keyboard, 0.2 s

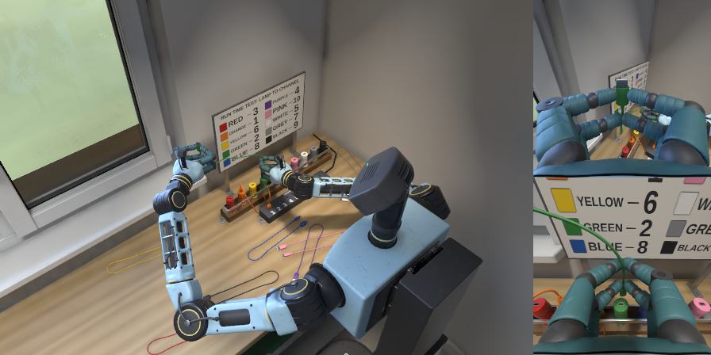R -27 1122 1212, -61 21 76, 77 -3 63, 0, tips 18 -4 132, 19 7 133, -19 10 132, -19 -7 132. L -207 859 995, 27 0 96, 96 0 -27, 10, tips 19 13 108, 19 -13 108, -19 -6 109, -19 7 109. Base. Camera 1294, -1 70 71, 100 2 0

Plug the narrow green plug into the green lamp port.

L> x10
